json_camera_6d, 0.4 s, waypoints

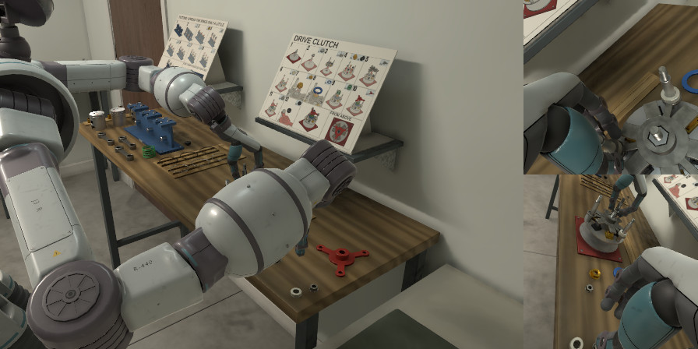R 80 146 982, 1 91 42, -12 -42 90, 28, tips 21 34 153, 34 82 154, 9 82 154. L -53 7 1364, -6 92 38, -92 10 -37, 18, tips 22 -39 154, 34 -77 154, 9 -77 155. Base. Camera 702, 0 -91 -42
{"right": {"position": [0.080, 0.146, 0.982], "rotation": [-0.993, 0.057, -0.101, -0.116, -0.416, 0.902], "gripper": 0.028, "thumb": [0.021, 0.034, 0.153], "index": [0.034, 0.082, 0.154], "middle": [0.009, 0.082, 0.154]}, "left": {"position": [-0.053, 0.007, 1.364], "rotation": [0.379, 0.374, -0.847, -0.924, 0.095, -0.371], "gripper": 0.018, "thumb": [0.022, -0.039, 0.154], "index": [0.034, -0.077, 0.154], "middle": [0.009, -0.077, 0.155]}, "base": [0.000, 0.000, 0.000]}

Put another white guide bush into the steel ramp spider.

{"right": {"position": [0.080, 0.146, 0.982], "rotation": [-0.993, 0.057, -0.101, -0.115, -0.416, 0.902], "gripper": 0.028, "thumb": [0.022, 0.033, 0.153], "index": [0.034, 0.082, 0.154], "middle": [0.009, 0.082, 0.154]}, "left": {"position": [-0.053, -0.003, 1.359], "rotation": [0.378, 0.374, -0.846, -0.924, 0.094, -0.371], "gripper": 0.022, "thumb": [0.022, -0.037, 0.153], "index": [0.034, -0.080, 0.155], "middle": [0.009, -0.079, 0.155]}, "base": [0.000, 0.000, 0.000]}
